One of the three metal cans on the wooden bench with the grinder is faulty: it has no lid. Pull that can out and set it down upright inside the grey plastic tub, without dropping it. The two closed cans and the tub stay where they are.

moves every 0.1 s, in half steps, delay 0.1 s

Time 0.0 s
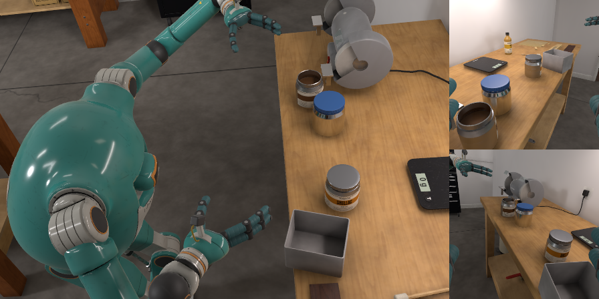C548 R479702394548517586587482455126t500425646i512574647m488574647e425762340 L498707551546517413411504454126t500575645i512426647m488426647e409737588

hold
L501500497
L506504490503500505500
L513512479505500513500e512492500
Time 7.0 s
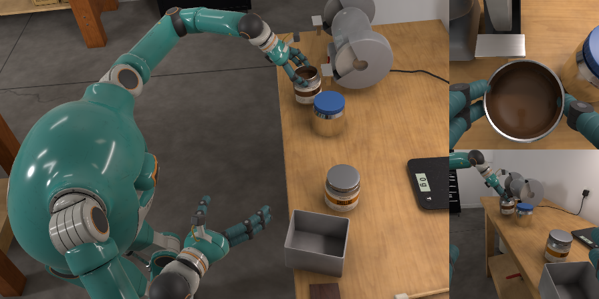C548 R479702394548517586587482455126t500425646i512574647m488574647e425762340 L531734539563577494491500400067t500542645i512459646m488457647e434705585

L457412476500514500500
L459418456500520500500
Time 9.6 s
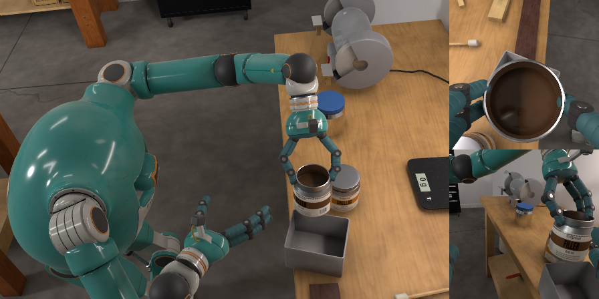C548 R479703394548517586587482455126t500425646i512574647m488574647e425762340 L523708413503577437400500495067t500542645i512459646m488457647e479697502

L503512452500508500500
L501512472500504500500
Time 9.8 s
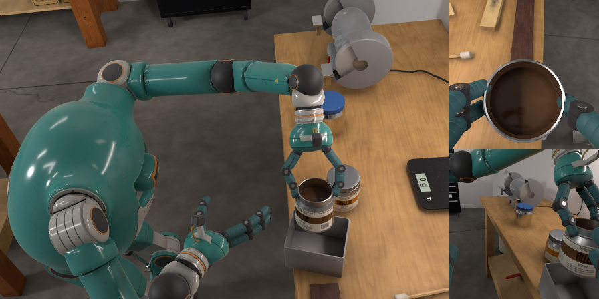C548 R479703394548517586587482455126t500425646i512574647m488574647e425762340 L523709405500577437400500500067t500542645i512459646m488457647e477695493

L500506488499502498500
L501500497
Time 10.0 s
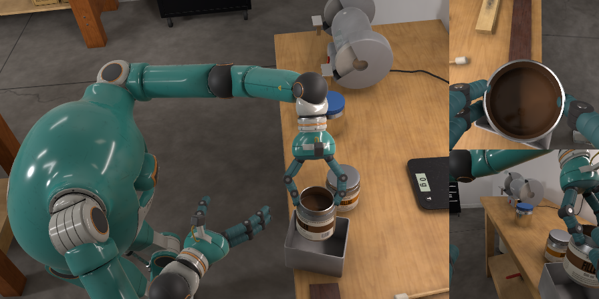C548 R479703394548517586587482455126t500425646i512574647m488574647e425762340 L523711401499578437400500502067t500542645i512459646m488457647e476694488

hold
hold
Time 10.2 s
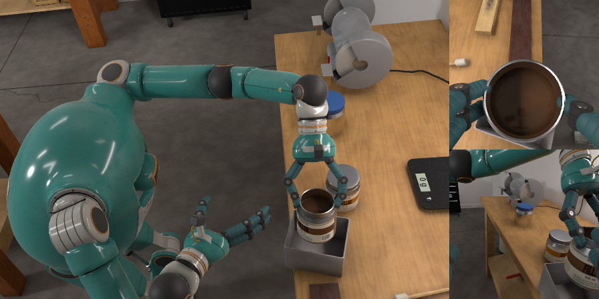C548 R479703394548517586587482455126t500425646i512574647m488574647e425762340 L524711401499577437400500502067t500542645i512459646m488457647e476694488

L502508499503500501500
L503520498507500501500
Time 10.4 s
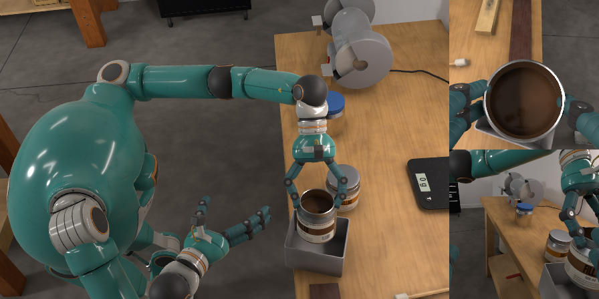C548 R479703394548517586587482455126t500425646i512574647m488574647e425762340 L524711401499577437400500502067t500542645i512459646m488457647e476694488

L503536496511500499500
L502548499511500499500
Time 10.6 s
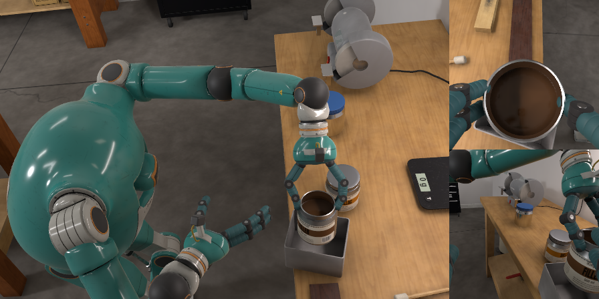C548 R479703394548517586587482455126t500425646i512574647m488574647e425762340 L524714400499579439400500502067t500542645i512459646m488457647e476694486

L501558502
L500562500
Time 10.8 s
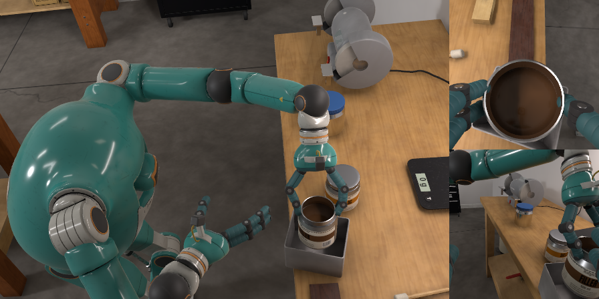C548 R479703394548517586587482455126t500425646i512574647m488574647e425762340 L524719400499581442400500502067t500542645i512459646m488457647e475696485

L500560500
L498554501
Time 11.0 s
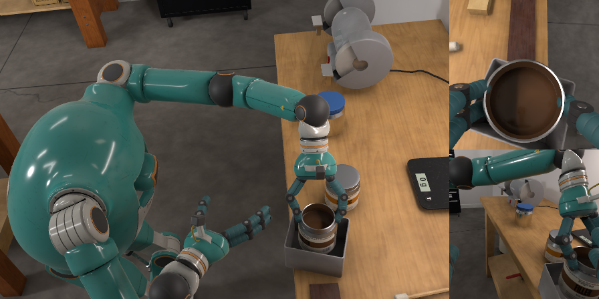C548 R479703394548517586587482455126t500425646i512574647m488574647e425762340 L524726400499582443400500502067t500542645i512459646m488457647e476700487

L499540503
L499528503
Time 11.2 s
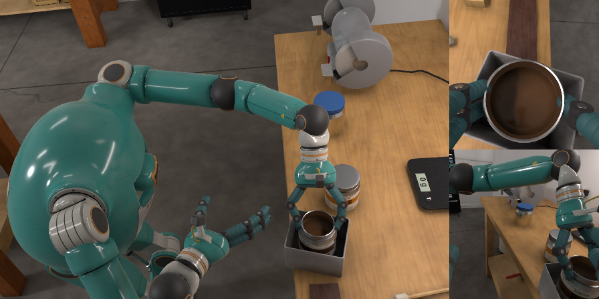C548 R479703394548517586587482455126t500425646i512574647m488574647e425762340 L524733400499582443400500502067t500542645i512459646m488457647e477704488

L500520500
L500516500
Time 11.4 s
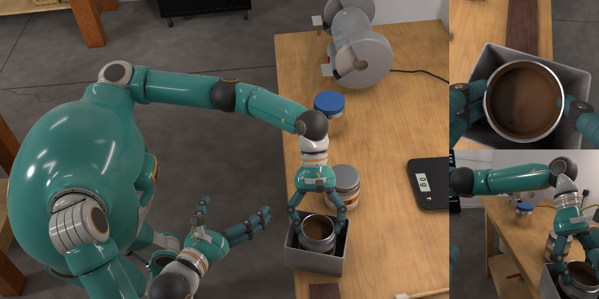C548 R479703394548517586587482455126t500425646i512574647m488574647e425762340 L524736400499582442400501502067t500542645i512459646m488457647e477707489

L498508501
hold
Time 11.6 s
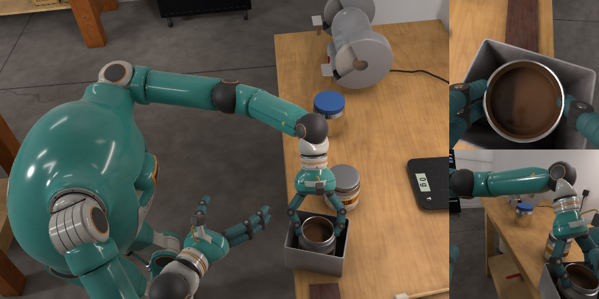C548 R479703394548517586587482455126t500425646i512574647m488574647e425762340 L524738400499582442400500502067t500542645i512459646m488457647e477708489

hold
hold
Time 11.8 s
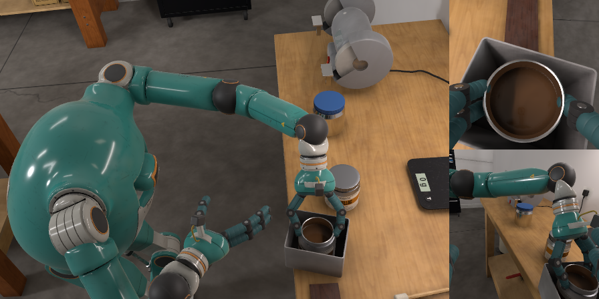C548 R479703394548517586587482455126t500425646i512574647m488574647e425762340 L524739400499582442400501502067t500542645i512459646m488457647e477708489

L500502500t500481497i500516498m500515498
Lt500499500i500500501m500500501
Lt500501500i500499500m500499500
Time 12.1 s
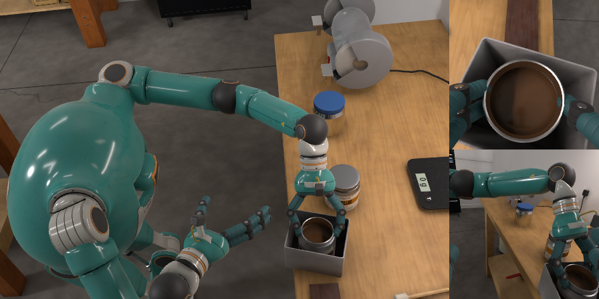C548 R479703394548517586587482455126t500425646i512574647m488574647e425762340 L524739400499582442400501502067t500542645i512459646m488457647e477708489

Lt500503500i500498500m500498500
Lt500503500i500497500m500497500
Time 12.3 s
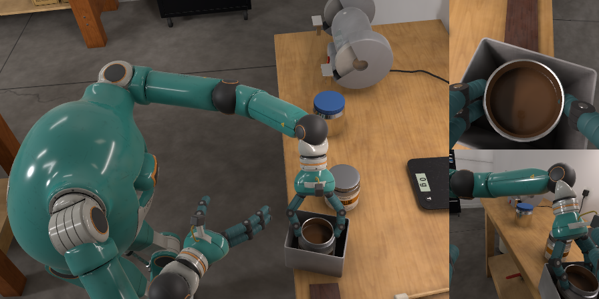C548 R479703394548517586587482455126t500425646i512574647m488574647e425762340 L524739400499582442400501503070t500544645i512457647m488455647e477708489

Lt500508500i500493500m500493500
Lm500495500
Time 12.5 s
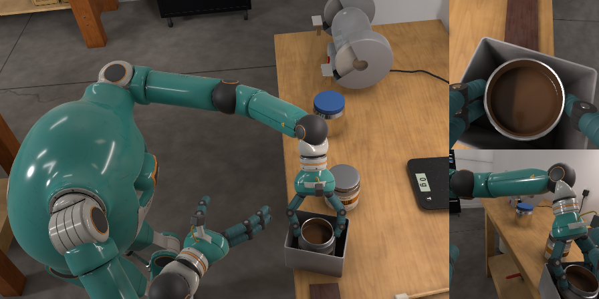C548 R479703394548517586587482455126t500425646i512574647m488574647e425762340 L524739400499582442400501502073t500545645i512456647m488454647e477708489

Lt500504500m500498500
hold
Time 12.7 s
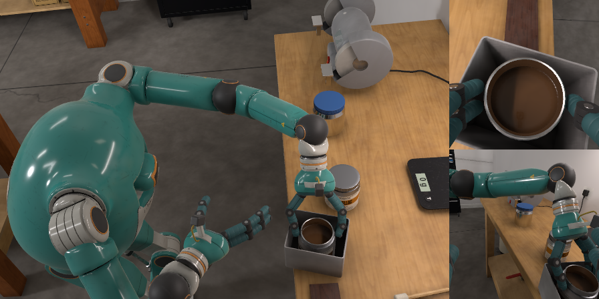C548 R479703394548517586587482455126t500425646i512574647m488574647e425762340 L524739400499582442400500502083t500550645i512452647m488450647e477708489

hold
L501492502
L500478504
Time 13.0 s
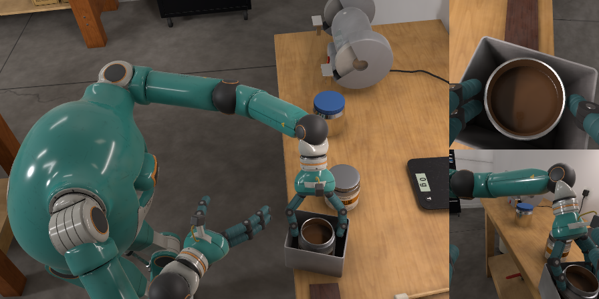C548 R479703394548517586587482455126t500425646i512574647m488574647e425762340 L524739400499582442400500502084t500551645i512450647m488450647e477708489

L501458511
L499438519
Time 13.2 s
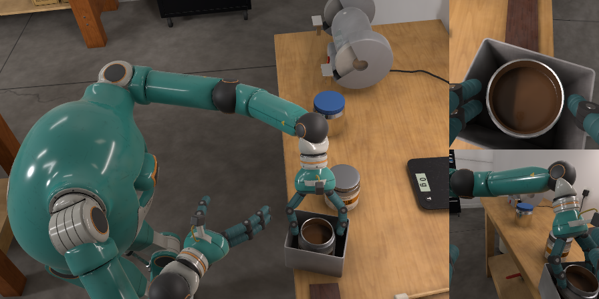C548 R479703394548517586587482455126t500425646i512574647m488574647e425762340 L524737401499582442400501502084t500551645i512450647m488450647e477707489

L499422531
L499418544
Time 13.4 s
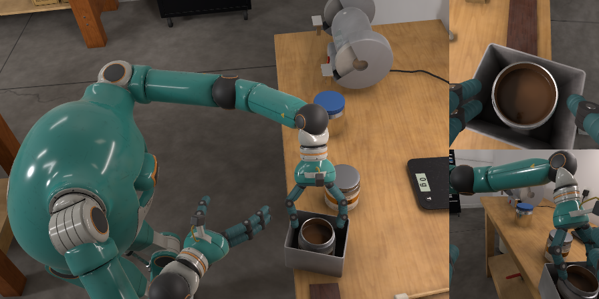C548 R479703394548517586587482455126t500425646i512574647m488574647e425762340 L524730403499582442400500502084t500551645i512450647m488450647e478704491

L501420552
L501428555
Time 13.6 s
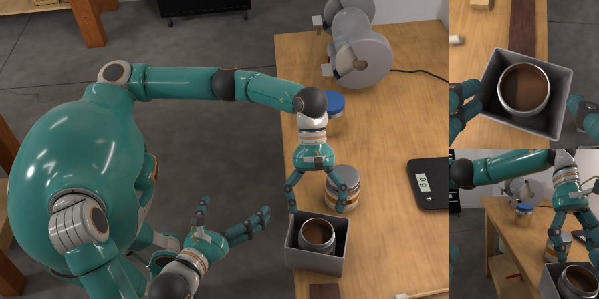C548 R479702394548517586587482455126t500425646i512574647m488574647e425762340 L524721407499582442400501502084t500551645i512450647m488450647e478699494

L500442546
L500460532
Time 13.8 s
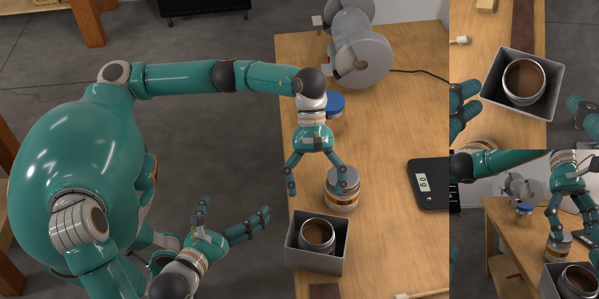C548 R479703394548517586587482455126t500425646i512574647m488574647e425762340 L524713413499582442400501502084t500551645i512450647m488450647e479695498

L499476519
hold
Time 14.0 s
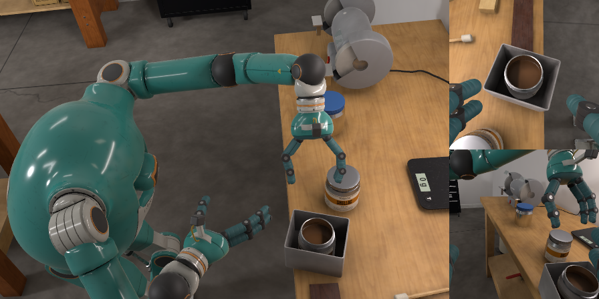C548 R479703394548517586587482455126t500425646i512574647m488574647e425762340 L524709417499582442400501502084t500551645i512450647m488450647e479693500

hold
hold
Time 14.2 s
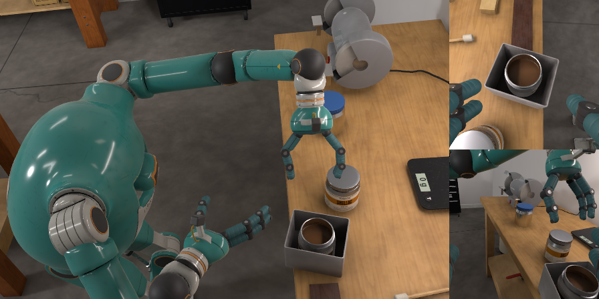C548 R479703394548517586587482455126t500425646i512574647m488574647e425762340 L524708418499582442400500502084t500551645i512450647m488450647e479692501

L500500500502500499500
hold
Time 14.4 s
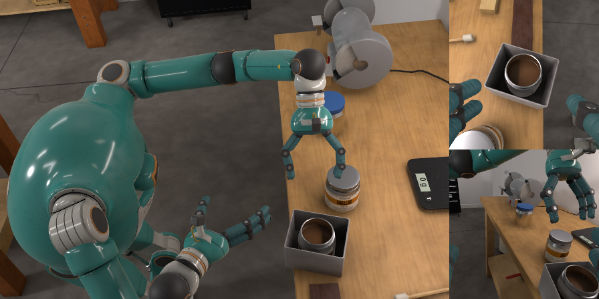C548 R479703394548517586587482455126t500425646i512574647m488574647e425762340 L524708418499582442400500502084t500551645i512450647m488450647e479692501

hold
hold
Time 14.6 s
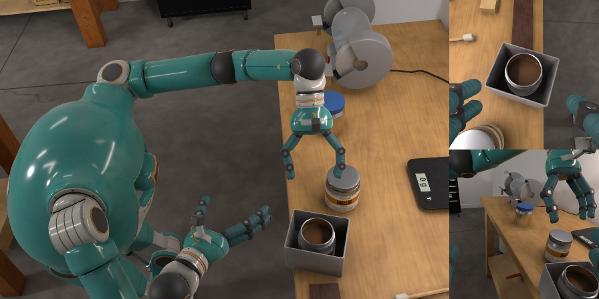C548 R479703394548517586587482455126t500425646i512574647m488574647e425762340 L524708418499582443400501502084t500551645i512450647m488450647e479692501

hold
hold
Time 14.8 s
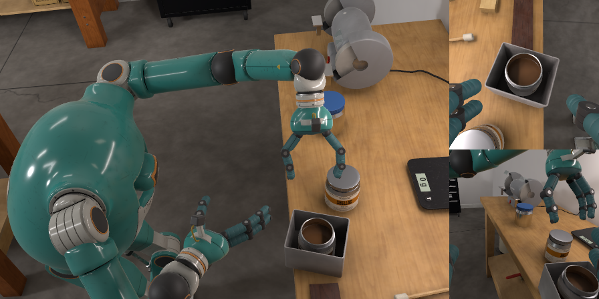C548 R479703394548517586587482455126t500425646i512574647m488574647e425762340 L524708418499582443400501502084t500551645i512450647m488450647e479692500

hold
hold
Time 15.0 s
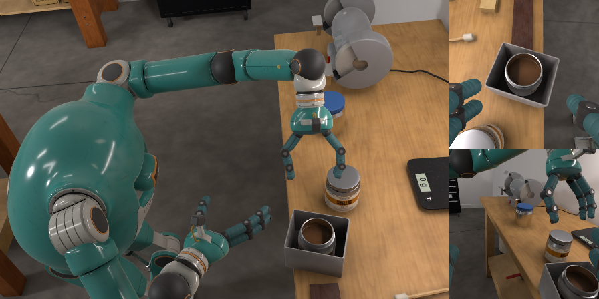C548 R479703394548517586587482455126t500425646i512574647m488574647e425762340 L524708418499582443400501502084t500551645i512450647m488450647e479692500

hold
hold
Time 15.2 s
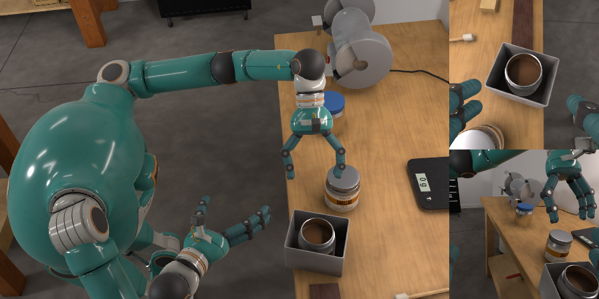C548 R479703394548517586587482455126t500425646i512574647m488574647e425762340 L524708418499582443400501502084t500551645i512450647m488450647e479692500

done
